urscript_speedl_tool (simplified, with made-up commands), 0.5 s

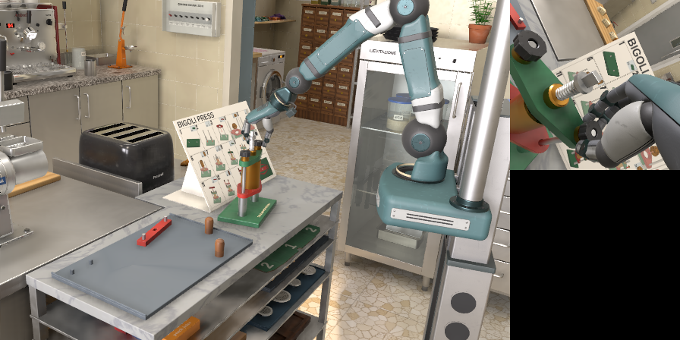R 34 458 1573, 4 98 21, -99 0 17, 21, tips 15 28 124, 24 64 125, 5 64 124. Base. Camera 670, 2 33 94, 100 -6 0

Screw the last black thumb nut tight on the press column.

speedl(in_tool([-0.002, 0.000, 0.001, 0.05, 0.39, 0.56]), a=5)
rq_move(240)
set_thumb([0.000, 0.000, 0.000])
set_index([0.000, 0.000, 0.000])
set_middle([0.000, 0.000, 0.000])
set_base([0.000, 0.000, 0.000])
